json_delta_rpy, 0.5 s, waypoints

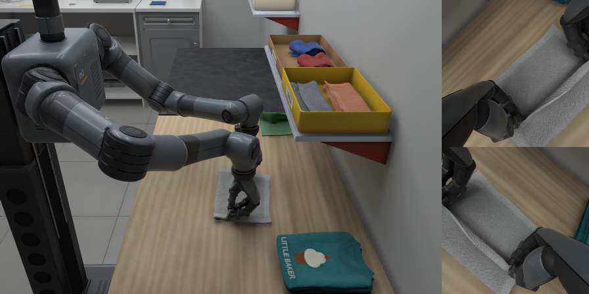R 524 -153 36, -57 6 -82, 82 2 -57, 0, tips 17 44 121, 24 58 125, 6 57 124, -13 51 121. L 549 36 36, -58 6 -81, -79 19 58, 0, tips 16 -49 119, 24 -53 124, 6 -55 125, -13 -48 121. Base. Camera 477 -1061 782, 1 86 -51, 100 -1 0

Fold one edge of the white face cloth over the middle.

{"right": {"position": {"x": 2.6, "y": -0.5, "z": 1.5}, "rotation": {"roll": -1.3, "pitch": -8.1, "yaw": 0.1}, "grip": 0.07, "thumb": {"thumb_x": -0.1, "thumb_y": -10.4, "thumb_z": 2.3}, "index": {"index_x": 0.0, "index_y": 1.1, "index_z": 0.0}, "middle": {"middle_x": 0.0, "middle_y": 2.0, "middle_z": 0.1}, "ring": {"ring_x": -1.0, "ring_y": 8.3, "ring_z": 0.0}}, "left": {"position": {"x": 11.2, "y": -1.4, "z": 0.8}, "rotation": {"roll": -1.3, "pitch": -8.2, "yaw": 0.2}, "grip": 0.05, "thumb": {"thumb_x": 1.1, "thumb_y": 14.1, "thumb_z": 4.2}, "index": {"index_x": 0.1, "index_y": -4.0, "index_z": 0.3}, "middle": {"middle_x": 0.0, "middle_y": -1.8, "middle_z": -0.1}, "ring": {"ring_x": -1.2, "ring_y": -8.9, "ring_z": -0.1}}}
